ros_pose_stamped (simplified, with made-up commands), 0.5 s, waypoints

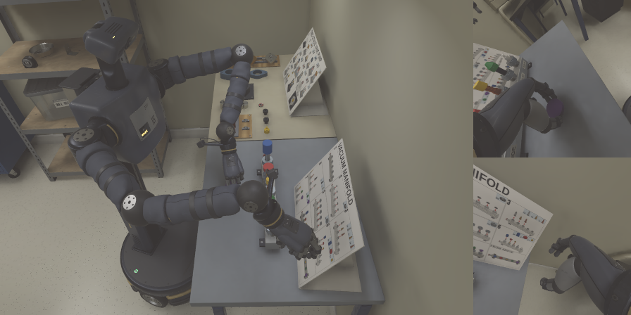R 756 -310 263, 0 0 -100, 100 3 0, 58, tips 15 11 124, 24 83 125, 6 84 125, -10 40 66, -21 39 60. L 421 25 30, 0 0 -100, -53 85 0, 37, tips 15 -20 124, 23 -72 126, 6 -72 125, -10 -40 63, -21 -39 57. Base. Camera 833 -791 1062, -30 65 -69, 93 35 -7
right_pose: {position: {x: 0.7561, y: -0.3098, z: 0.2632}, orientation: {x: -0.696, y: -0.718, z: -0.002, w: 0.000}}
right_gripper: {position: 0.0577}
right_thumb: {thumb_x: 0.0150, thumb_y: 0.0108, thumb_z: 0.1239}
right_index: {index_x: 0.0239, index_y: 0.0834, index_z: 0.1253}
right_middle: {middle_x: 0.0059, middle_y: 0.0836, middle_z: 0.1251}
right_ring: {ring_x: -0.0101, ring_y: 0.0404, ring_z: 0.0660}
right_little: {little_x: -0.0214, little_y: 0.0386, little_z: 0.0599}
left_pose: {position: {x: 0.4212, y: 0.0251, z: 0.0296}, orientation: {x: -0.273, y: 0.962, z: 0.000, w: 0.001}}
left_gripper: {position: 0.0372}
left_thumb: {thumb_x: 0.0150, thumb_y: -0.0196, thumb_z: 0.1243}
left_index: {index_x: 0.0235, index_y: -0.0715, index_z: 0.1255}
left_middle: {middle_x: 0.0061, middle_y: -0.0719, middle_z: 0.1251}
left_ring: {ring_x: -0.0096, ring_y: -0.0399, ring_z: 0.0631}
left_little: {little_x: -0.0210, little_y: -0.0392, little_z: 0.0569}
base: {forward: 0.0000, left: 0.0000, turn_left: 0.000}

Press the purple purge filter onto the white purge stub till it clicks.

right_pose: {position: {x: 0.7559, y: -0.3098, z: 0.2634}, orientation: {x: -0.696, y: -0.718, z: -0.002, w: 0.000}}
right_gripper: {position: 0.0579}
right_thumb: {thumb_x: 0.0151, thumb_y: 0.0105, thumb_z: 0.1239}
right_index: {index_x: 0.0239, index_y: 0.0836, index_z: 0.1253}
right_middle: {middle_x: 0.0059, middle_y: 0.0838, middle_z: 0.1251}
right_ring: {ring_x: -0.0102, ring_y: 0.0400, ring_z: 0.0655}
right_little: {little_x: -0.0212, little_y: 0.0386, little_z: 0.0600}
left_pose: {position: {x: 0.4297, y: -0.0065, z: 0.0901}, orientation: {x: -0.284, y: 0.959, z: 0.001, w: -0.001}}
left_gripper: {position: 0.0221}
left_thumb: {thumb_x: 0.0161, thumb_y: -0.0401, thumb_z: 0.1191}
left_index: {index_x: 0.0227, index_y: -0.0608, index_z: 0.1230}
left_middle: {middle_x: 0.0061, middle_y: -0.0617, middle_z: 0.1219}
left_ring: {ring_x: -0.0095, ring_y: -0.0399, ring_z: 0.0583}
left_little: {little_x: -0.0209, little_y: -0.0398, little_z: 0.0528}
base: {forward: 0.0001, left: 0.0000, turn_left: 0.000}
